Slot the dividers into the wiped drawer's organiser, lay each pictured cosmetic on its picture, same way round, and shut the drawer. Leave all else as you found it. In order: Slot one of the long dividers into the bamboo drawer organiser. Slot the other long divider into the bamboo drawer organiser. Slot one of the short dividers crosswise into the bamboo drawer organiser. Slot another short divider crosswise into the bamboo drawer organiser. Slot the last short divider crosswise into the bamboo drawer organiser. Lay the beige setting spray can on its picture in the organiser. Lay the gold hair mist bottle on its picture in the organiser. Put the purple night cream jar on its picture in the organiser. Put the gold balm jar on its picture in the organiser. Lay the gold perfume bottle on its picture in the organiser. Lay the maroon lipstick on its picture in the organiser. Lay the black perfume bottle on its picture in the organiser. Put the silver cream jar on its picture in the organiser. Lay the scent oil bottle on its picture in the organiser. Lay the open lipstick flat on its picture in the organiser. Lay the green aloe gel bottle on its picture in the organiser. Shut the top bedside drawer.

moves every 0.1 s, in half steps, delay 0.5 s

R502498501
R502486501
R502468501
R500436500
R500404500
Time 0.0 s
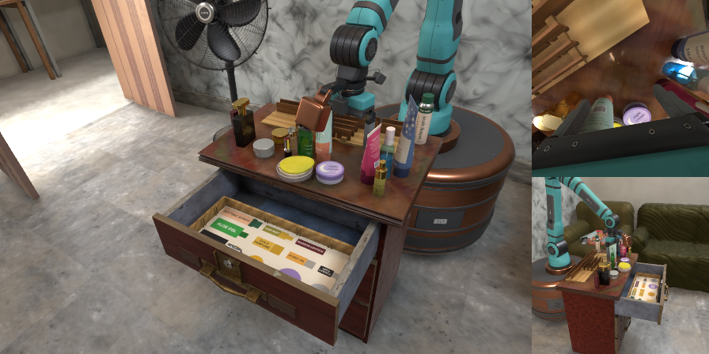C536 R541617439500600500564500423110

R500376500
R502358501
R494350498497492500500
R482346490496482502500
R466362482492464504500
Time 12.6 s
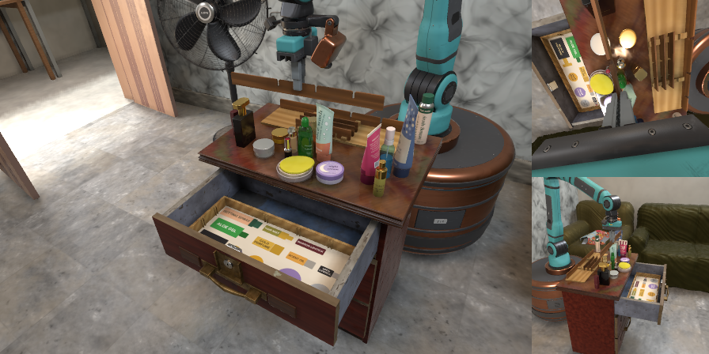C536 R511584449501600500555499584003

R449638407
R455648417
R465658428
R473662437
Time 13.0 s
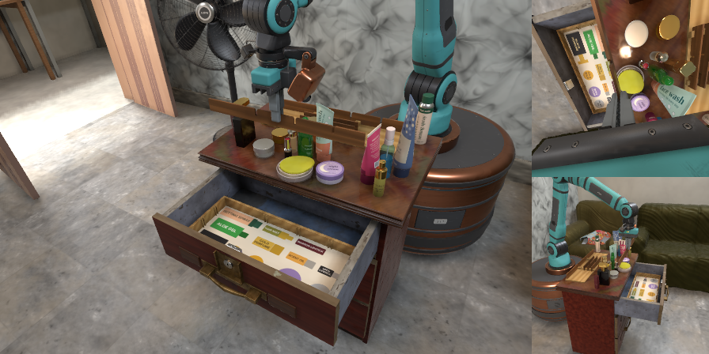C536 R497593427500600501555499584003

R479666447
R485662455
R489646464
R493624471
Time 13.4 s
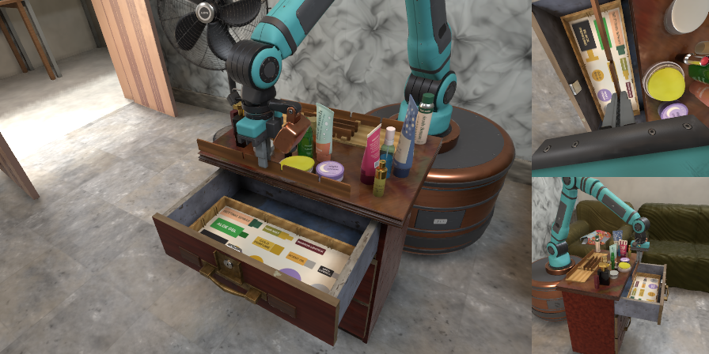C536 R487616410500600501555499584003

R497590481
R498562487
R501534494
R501514497
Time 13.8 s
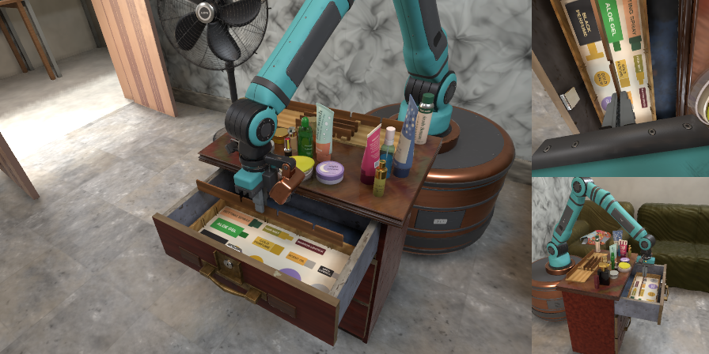C536 R483642401500600501555499584003

hold
hold
hold
hold
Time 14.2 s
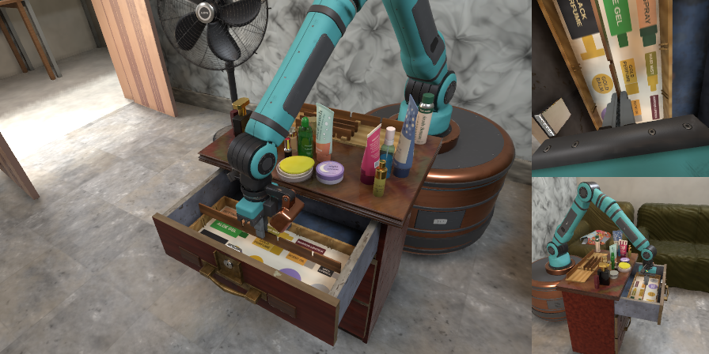C536 R483657397500600500555500584003

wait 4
R499498503
R497498502500502500500
R497502502
R497504502501502502500
R498506501
R500508500
R502506499
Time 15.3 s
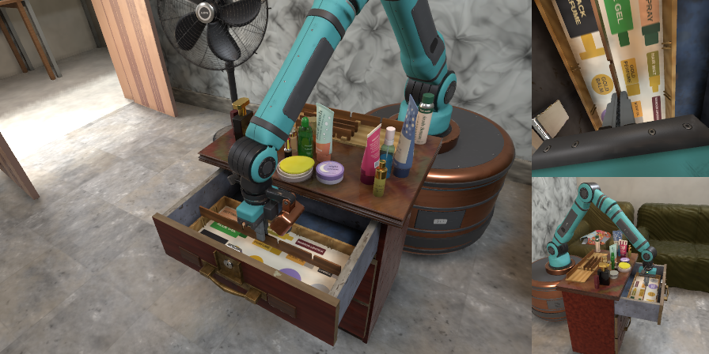C536 R483658397500600500555500584003

R504506499
hold
R503504501
R502506499
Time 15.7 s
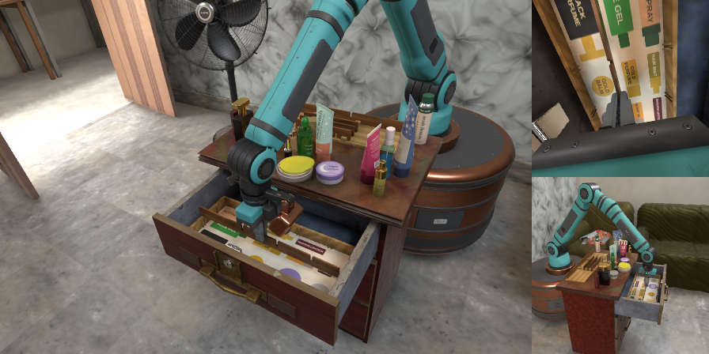C536 R482659397499600501555500583003

R500510500
R500510500498500501500
R499512503497500499500
R499514503
